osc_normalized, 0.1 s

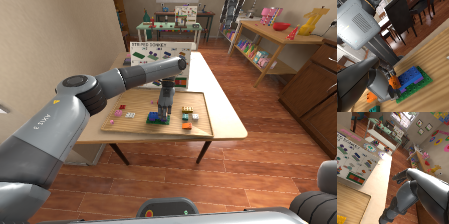R 644 -242 1152, 0 0 -100, 95 -30 0, 96, tips 17 -13 122, 29 106 123, 6 107 125, -18 107 121. L 527 4 795, -1 3 -100, 99 -14 -2, 38, tips 16 -19 124, 26 -74 125, 6 -73 124, -13 -40 66. Base. Camera 130 -4 1225, 68 -3 -73, -5 -100 0

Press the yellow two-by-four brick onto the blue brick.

[0.000, 0.000, 0.000, 0.000, 0.000, 0.000, -1.00, 0.000, 0.000, 0.000, 0.000, 0.000, 0.000, 0.000, 0.000, 0.000, 0.000, 0.000, 0.000, 0.001, -0.002, 0.058, 0.000, 0.000, 0.000, 0.21, 0.000, 0.000, 0.000, 0.000, 0.000, 0.000, 0.000, 0.000, 0.000, 0.000, 0.000, 0.000, 0.000, 0.000, 0.000]
